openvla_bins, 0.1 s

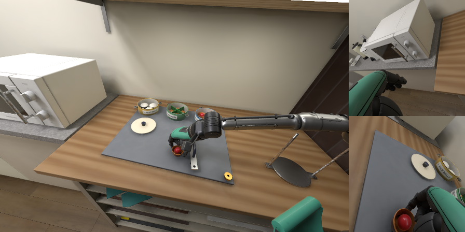R 15 146 524, -5 80 59, -76 -42 50, 30, tips 15 15 125, 15 77 126, 7 44 74, -10 40 66, -21 39 59. L -445 29 166, -6 80 59, 52 53 -67, 96, tips 15 12 123, 21 -106 124, 4 -106 125, -13 -107 122, -28 -104 102. Base. Camera 459, 5 -80 -59

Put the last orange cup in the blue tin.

128 128 128 128 128 128 58 128 126 128 128 130 128 128 128 128 128 128 128 128 128 128 128 128 128 128 128 128 255 128 128 128 128 128 128 128 128 128 128 128 128 128 128 128 128 128 128
